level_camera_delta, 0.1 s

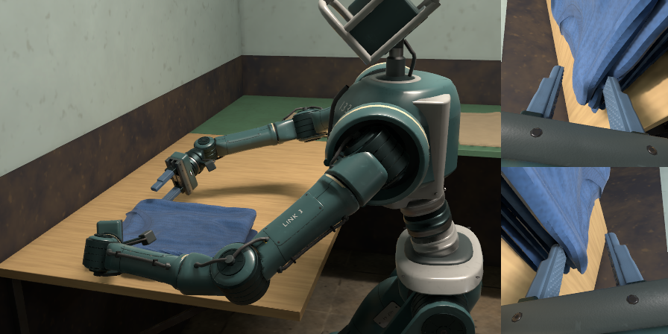R -258 605 1541, -56 35 -75, -19 -94 -29, 45. L -314 609 1267, -7 35 93, 2 94 -35, 45. Base. Camera 1489, -1 33 94, 100 3 0

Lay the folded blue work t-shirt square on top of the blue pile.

R498498497 L501500503 B500500500
